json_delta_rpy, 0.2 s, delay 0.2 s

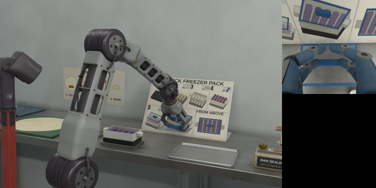R 940 -147 79, 64 0 -76, 1 -100 1, 5, tips 18 -12 143, 18 9 142, -18 28 147, -18 -27 147. Base. Camera -554 -595 432, 91 38 -14, 39 -92 3

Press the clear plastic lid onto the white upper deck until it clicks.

{"arm": {"position": {"x": -30.4, "y": 28.4, "z": 6.0}}}
